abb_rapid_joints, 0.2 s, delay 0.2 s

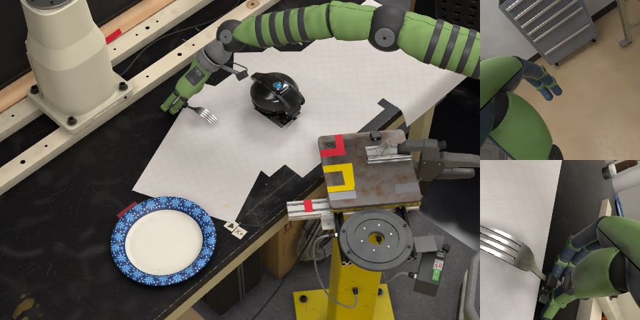R joints 63 57 7 36 22 34 -99, 529 -998 21, 5 -51 -86, 100 10 0, 33, tips 15 18 147, 23 65 144, 6 67 144. L joints -40 20 4 97 -49 56 63, 554 -39 352, 0 0 -100, -100 0 0, 118, tips 15 27 141, 23 -110 144, 6 -110 144. Torso joints 355. Camera 1355 166 1520, -41 -47 -78, -71 70 -5
T_ROB_R: MoveAbsJ [63.3,56.7,6.9,35.9,22.3,33.6,-99.2], vmax, fine, tool0;
T_ROB_R: g_MoveTo 32.9;
T_ROB_R: Set_thumb [15.1,18.1,146.8];
T_ROB_R: Set_index [22.8,64.8,143.8];
T_ROB_R: Set_middle [6.2,67.2,143.7];
T_ROB_L: MoveAbsJ [-39.8,20.5,3.6,97.0,-49.4,55.8,62.7], vmax, fine, tool0;
T_ROB_L: g_MoveTo 118.1;
T_ROB_L: Set_thumb [15.1,27.5,140.9];
T_ROB_L: Set_index [23.2,-110.2,143.8];
T_ROB_L: Set_middle [6.1,-110.3,143.7];
Set_torso [355.3];

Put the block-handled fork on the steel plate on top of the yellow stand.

T_ROB_R: g_MoveTo 10.1;
T_ROB_R: Set_thumb [16.0,34.9,147.4];
T_ROB_R: Set_index [21.7,53.3,140.4];
T_ROB_R: Set_middle [6.3,59.2,141.4];
